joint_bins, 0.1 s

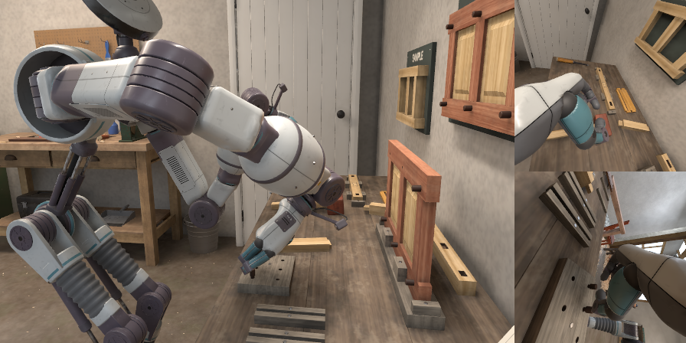R joints 123 39 -123 98 113 -106 152, 537 -242 58, -61 23 -76, -35 -94 -1, 12, tips 24 35 133, 26 81 135, 8 54 93. L joints 49 5 -2 139 -28 -115 89, 646 302 259, 73 -13 -68, -2 -98 18, 12, tips 24 -35 133, 26 -81 136, 9 -54 93. Torso joints 414. Base. Camera 709 -1045 466, -18 96 -22, 98 18 -2

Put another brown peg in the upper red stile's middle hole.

126 128 128 127 127 129 127 16 129 130 128 129 126 128 128 128 128 128 128 128 128 128 128 128 25 128 128 128 128 128 128 128 128 128 128 128 128 128
